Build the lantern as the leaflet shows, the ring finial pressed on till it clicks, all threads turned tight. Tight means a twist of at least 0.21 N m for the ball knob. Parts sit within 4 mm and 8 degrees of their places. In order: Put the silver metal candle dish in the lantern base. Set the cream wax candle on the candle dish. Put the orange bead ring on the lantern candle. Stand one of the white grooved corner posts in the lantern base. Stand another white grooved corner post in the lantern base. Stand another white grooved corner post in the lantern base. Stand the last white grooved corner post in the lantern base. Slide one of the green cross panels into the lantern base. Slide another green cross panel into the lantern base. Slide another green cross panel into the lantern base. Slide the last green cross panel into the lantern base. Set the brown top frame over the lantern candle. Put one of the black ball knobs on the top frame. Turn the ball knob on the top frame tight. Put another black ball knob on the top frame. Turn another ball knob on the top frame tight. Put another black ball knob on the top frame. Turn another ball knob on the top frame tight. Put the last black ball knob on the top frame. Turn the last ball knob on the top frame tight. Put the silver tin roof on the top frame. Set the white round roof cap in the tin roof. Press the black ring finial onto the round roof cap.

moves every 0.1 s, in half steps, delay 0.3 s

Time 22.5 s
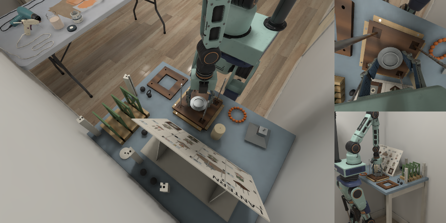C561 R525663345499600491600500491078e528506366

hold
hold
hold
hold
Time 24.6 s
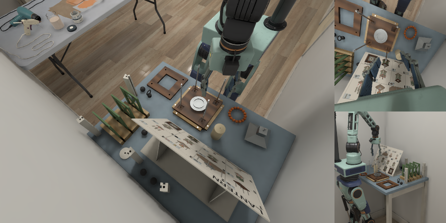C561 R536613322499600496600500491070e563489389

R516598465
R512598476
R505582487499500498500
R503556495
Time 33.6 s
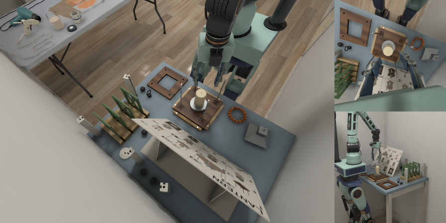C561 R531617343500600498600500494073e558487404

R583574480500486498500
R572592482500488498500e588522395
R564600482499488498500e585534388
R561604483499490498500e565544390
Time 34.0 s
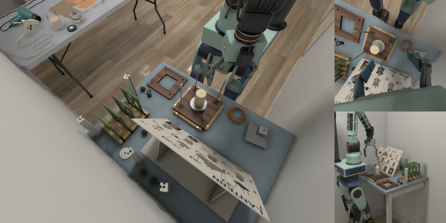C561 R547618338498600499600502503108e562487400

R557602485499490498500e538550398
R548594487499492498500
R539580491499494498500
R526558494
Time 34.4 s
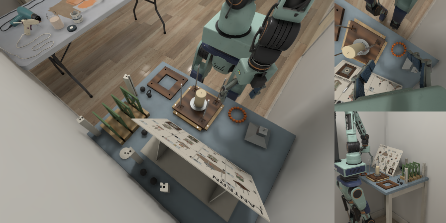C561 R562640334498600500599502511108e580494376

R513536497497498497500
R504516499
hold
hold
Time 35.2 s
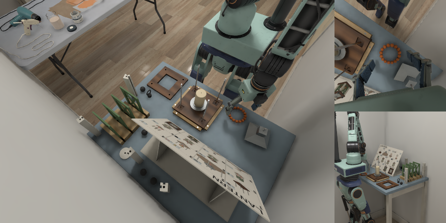C561 R571660332499600499599501516108e581506357

R500538498
R502542500
R500532500
R500516500
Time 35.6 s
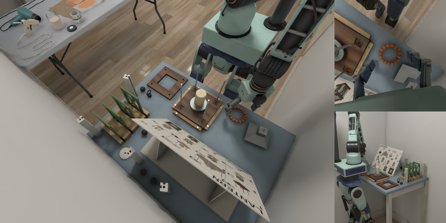C561 R571663332499600499599501516108e578509352

R500506500
R500502500
hold
R500500500500500500464
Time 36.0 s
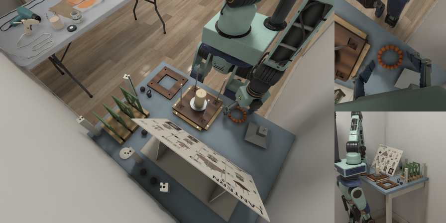C561 R571669332499600499599501516108e575513347

hold
hold
hold
hold
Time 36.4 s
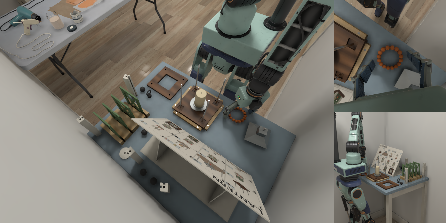C561 R571670332499600499599501516104e575513347

hold
hold
hold
R500488500
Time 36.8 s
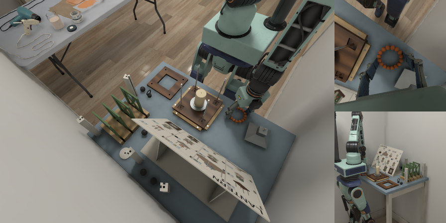C561 R571670332499600499599501516085e575513347

R497472497
R489448495
R481426492500502500500
R472408487502504500500
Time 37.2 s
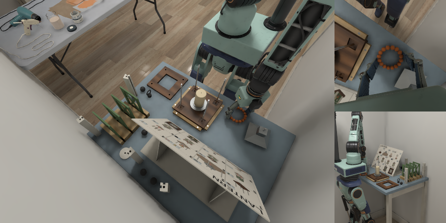C561 R571668332499600499599501516085e576510350

R463400483501506502500e525452586
R455396481501506502500e507456584
R453394483501506502500
R450394484501508502500
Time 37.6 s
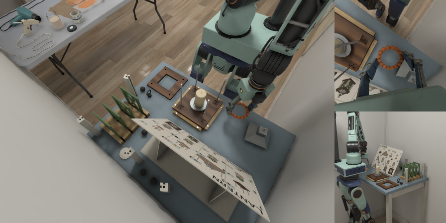C561 R566650329500600499599500515085e581499367

R449400490501508502500
R439408498501510502500
R430424508501512502500
R420450525502514500500
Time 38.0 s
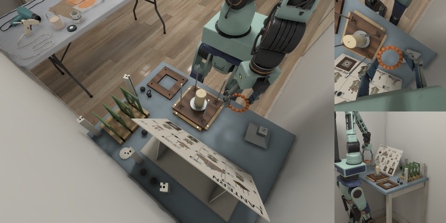C561 R556627326500600498600500509085e574491385

R414476542502514500500
R422510554500514502500
R435538559500514502500
R453556551501510502500
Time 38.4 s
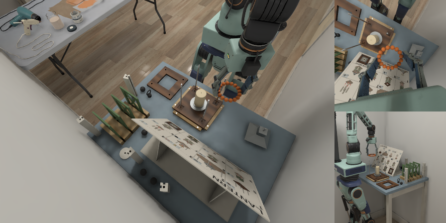C561 R540613330500600499600500500085e564488396

R471562538501506502500e522510441
R484550523e519512447
R491532512500502502500
R496516507
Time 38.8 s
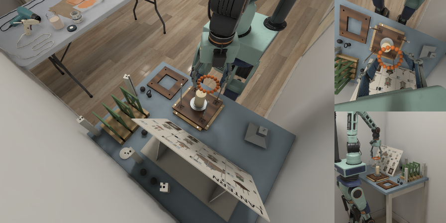C561 R527621341500600499600500492085e565489390

hold
hold
hold
hold
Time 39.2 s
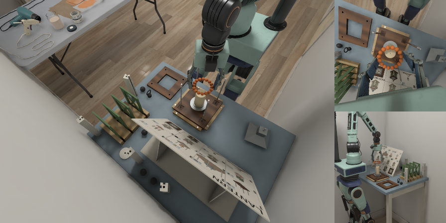C561 R526628344498600499600501491085e566490385

R500510500e500512500
R500524500e500526500
R500534500e500536502
R500532500e500534502
R500522500e500524502
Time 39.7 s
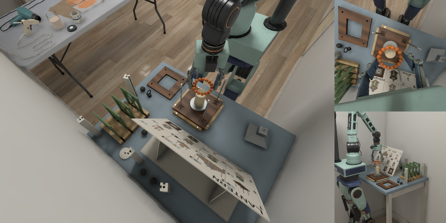C561 R526629344498600499600501491085e566493385

hold
hold
hold
hold
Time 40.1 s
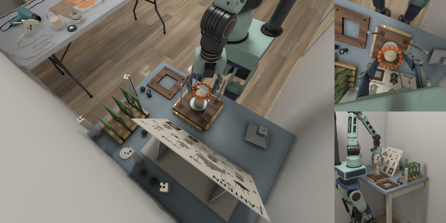C561 R526635344499600499600501491085e566498385

hold
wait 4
R500508500
R500520500500500498500
R500540498
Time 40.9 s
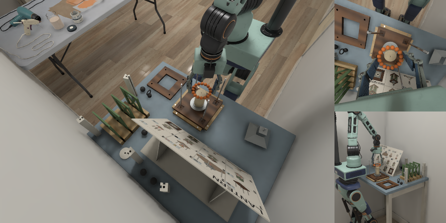C561 R526635344498600499600501491085e566498385

R500558498
R500570500
R500570502500500500500
R500560502
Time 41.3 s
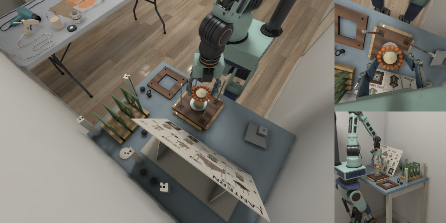C561 R526643344499600500600501491085e566501375

R500544500
R500528500
R498514500
R500508500
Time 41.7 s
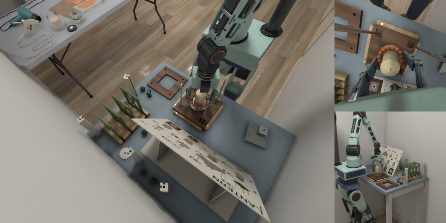C561 R526657344499600501600501491085e560508362

R500506500
hold
hold
hold
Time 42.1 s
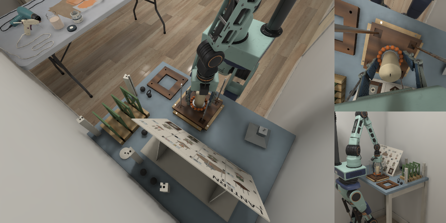C561 R525659344499600500600501491085e558509360

R500502500500500500514
hold
R500500500
hold
hold
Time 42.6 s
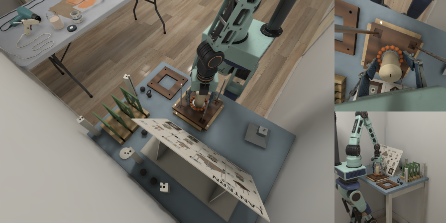C561 R525660344499600500600501491087e558509360

hold
R500488500
R500470500
R500444500
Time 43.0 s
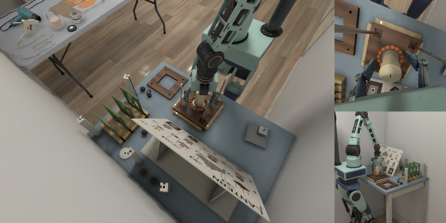C561 R525660344499600500600501491099e558509360

R500418500e547462571
R500396500
R499384498
R491384494
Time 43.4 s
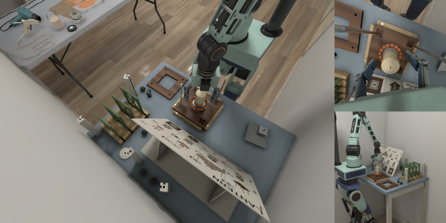C561 R525648344499600500600501491099e565503371

R481388485502502500460
R464402471504504501460
R447418455504506501460
R433438437502508500462
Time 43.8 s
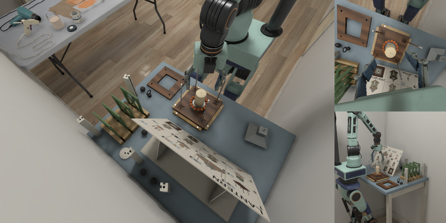C561 R524622342500600499600500490097e561495399

R421452426500508500500e542526380
R416460421500508500500e524536370
R412464418500510500500e497544380
R412466420500510502500e475548396
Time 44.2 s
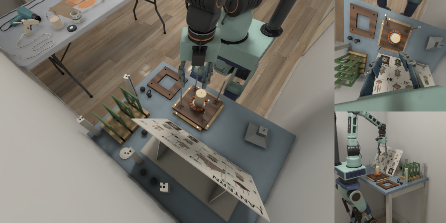C561 R510607330499600500599501485050e565497386

R410466419498510501500e461552405
R410470419498510501500
R410478419498508501500
R410486418498508501500
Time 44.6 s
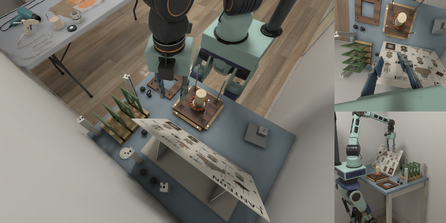C561 R491599313499600501598501478050e561508362

R410498419498510501500
R415520425498510501500
R425542435496508501500
R446570450496506501500e440574468
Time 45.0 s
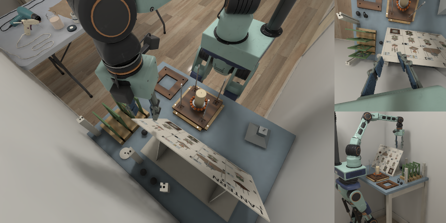C561 R472595296499600501596501472050e544523346

R465590467e466560471
R480596479e487542476
R488584489e498528483
R497558497
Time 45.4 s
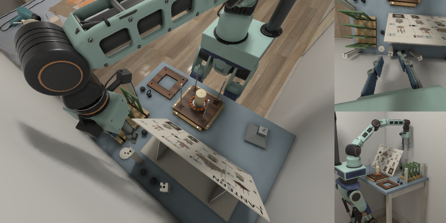C561 R460609285499600501595501467050e530540338

R500534500
R500514500
R500506500500502500500
hold
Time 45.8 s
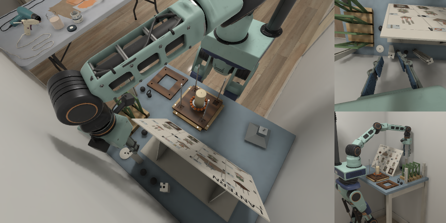C561 R458623283499600500595501467050e530544336

R498500500500500500500
hold
R500500500
hold
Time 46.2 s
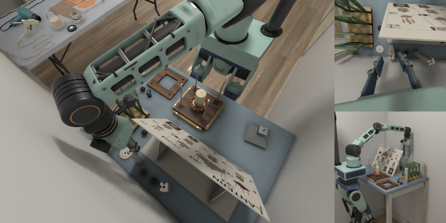C561 R458623283499600499594501467050e529545336

hold
R500502498500510500500
R500504498500522500500
R501506496500538500500
R501510494500550500500
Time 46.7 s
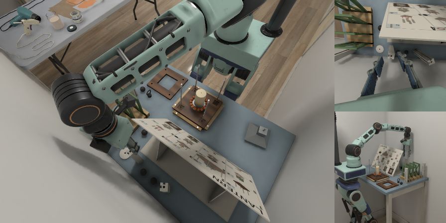C561 R458624283499600499593501464050e529545336

R501522494500546500500
R501536494500536500500
R500548498500520500500
R500552500500508500500
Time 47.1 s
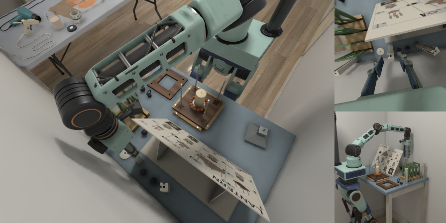C561 R459625282499600500580500440050e530546335

R500538500
R500522500500500500462
R500508498
Re505506495
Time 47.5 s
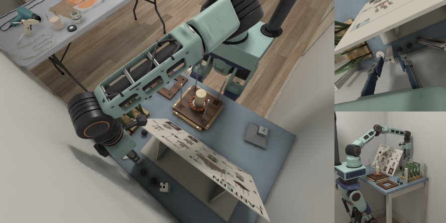C561 R459636282499600500571500429050e530551333

hold
hold
hold
hold
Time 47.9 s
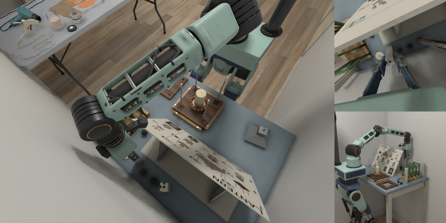C561 R459637282499600500571500430024e530552332

hold
R500488500
R500472500
R500446500
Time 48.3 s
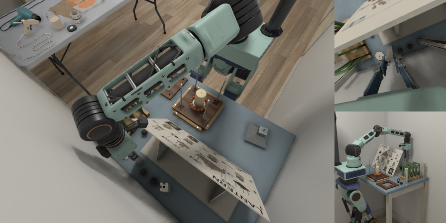C561 R459637282499600500571500430023e530552332

R500422502
R500402502
R500390500
R504386501500502500500
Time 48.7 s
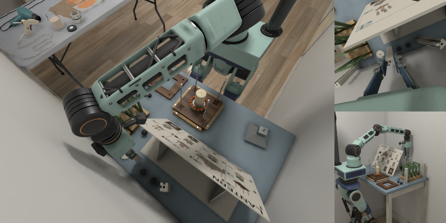C561 R459626282499600500571501430023e530547334

R507386506500504500500
R509388506500506500500
R511388507500508500500
R511406507500508498500
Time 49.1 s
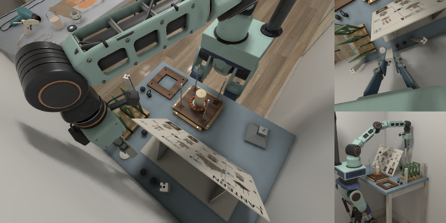C561 R459605282499600499570501429023e528542338

R509418506499506498500
R510426509499506498500
R523426516500514498500
R536430521500522498500e516474510
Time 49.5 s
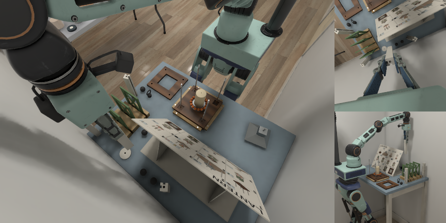C561 R462580284498600499566500425023e520539344

R544452521500524498500e579436494
R542478522500522500500e601432491
R536492523502522500500
R534492522502522500500
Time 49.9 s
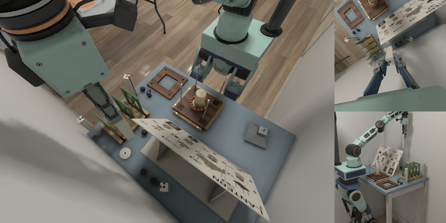C561 R468565288499600499555499416023e523534346

R540494524502524500500
R564500535502536500500
R585506551502550500500
R597514560502556500500e625444545
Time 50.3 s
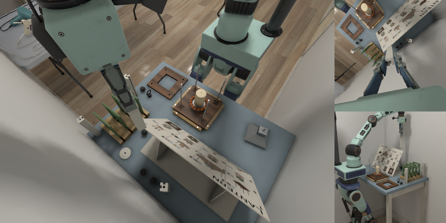C561 R476564293499600499539499408023e540524347

R597520560502556500500e615456551
R596522557502558499500e606466556
R596522557502558499500e596476557
R596524557502558499500e594486557
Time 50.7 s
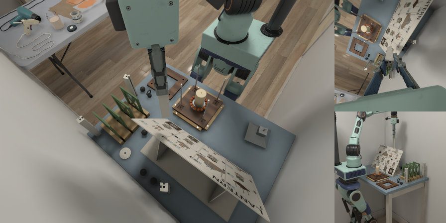C561 R496567304498600498500498400023e567511357

R596526557502558499500e595498549
R583524550502550499500e587510533
R567522540504540499500e576520520
R544516525502528499500
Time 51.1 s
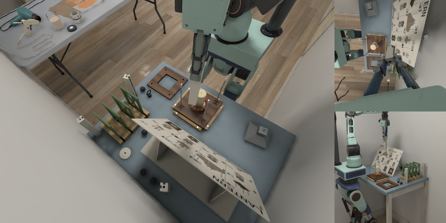C561 R517572317498600498457497410023e589507370

R525510514502516499500
R511506505502508499500
hold
R500500498500500500500
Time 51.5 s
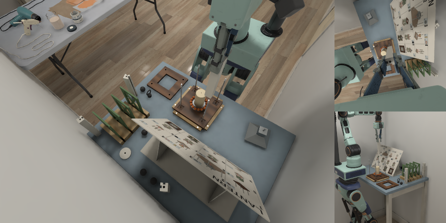C561 R528576323499600499438498421023e601511374

hold
hold
R500510500e500510502
R500526500e500526502
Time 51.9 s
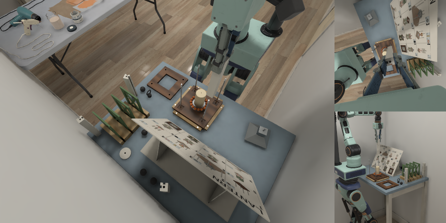C561 R528576323499600499437499422023e601511373

R500534500e500536500
R500532500e500536500
R500520500e500522500
hold
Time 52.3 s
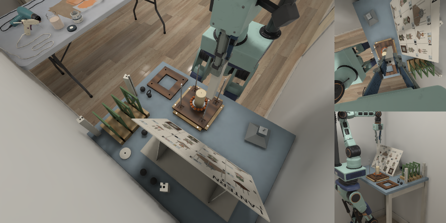C561 R528581323499600499437499422023e601516373

hold
hold
hold
hold
hold
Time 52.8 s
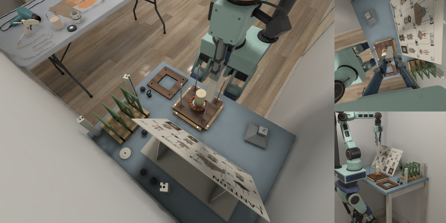C561 R528584323499600499437499422023e601518373

hold
R500504500
R498508500
R498510500500498502500
R500508500
R502506500
R500506500
